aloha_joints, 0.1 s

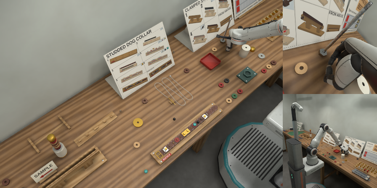R joints 1 30 108 -77 45 102, 668 -130 15, 4 -6 -100, 47 -88 7, 0, tips 25 51 154, 27 79 156, 9 62 96, -14 58 85, -30 58 77. Torso joints 513. Base. Camera 147 1127 1361, 40 -36 -85, -67 -74 0
[0.017, 0.531, 1.885, -1.350, 0.781, 1.778, 0.00, 0.025, 0.051, 0.154, 0.027, 0.079, 0.156, 0.009, 0.062, 0.096, -0.014, 0.058, 0.085, -0.030, 0.058, 0.077, 0.513, 0.000, 0.000, 0.000]

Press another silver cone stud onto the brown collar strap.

[0.013, 0.481, 1.885, -1.297, 0.811, 1.695, 0.00, 0.025, 0.056, 0.152, 0.027, 0.074, 0.154, 0.009, 0.063, 0.093, -0.014, 0.059, 0.082, -0.030, 0.058, 0.076, 0.513, 0.000, 0.000, 0.000]
